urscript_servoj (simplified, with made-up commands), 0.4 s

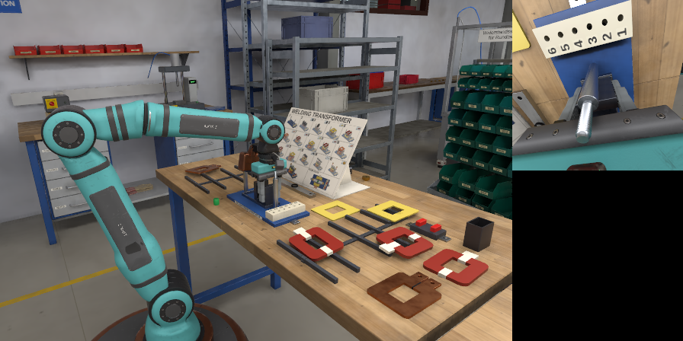R joints 28 -23 123 0 79 -102, 377 -170 45, 0 0 -100, -96 29 0, 51. Base. Camera -483 -850 495, 72 62 -31, 64 -77 -3
servoj([0.4957, -0.4002, 2.1550, 0.0046, 1.3861, -1.7755])
rq_move(137)
set_base([0.000, 0.000, 0.0000])

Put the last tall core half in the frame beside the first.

servoj([0.4960, -0.4011, 2.1385, 0.0041, 1.4048, -1.7751])
rq_move(116)
